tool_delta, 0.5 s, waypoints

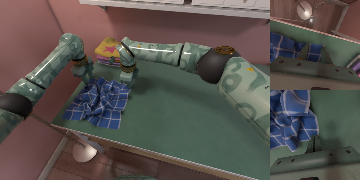R -30 445 381, -1 100 1, 22 0 98, 1. L -250 445 421, -1 100 1, 21 0 98, 40. Base. Head 0 52. Camera 458, 0 78 62, 100 0 0

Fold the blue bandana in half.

R501501504500499500499 L500500504500500500495 B500500500
